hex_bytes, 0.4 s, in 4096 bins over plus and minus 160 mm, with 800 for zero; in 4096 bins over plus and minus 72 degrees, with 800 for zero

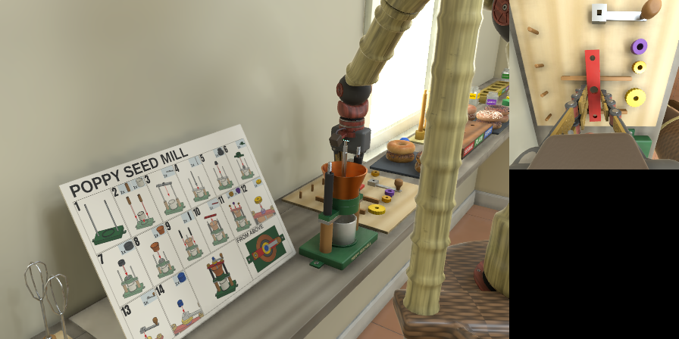R 243 529 1194, 0 100 0, 81 0 -58, 26. Base. Camera 564, 0 36 93, 100 1 0

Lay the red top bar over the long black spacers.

800800800800800800DFA800800800
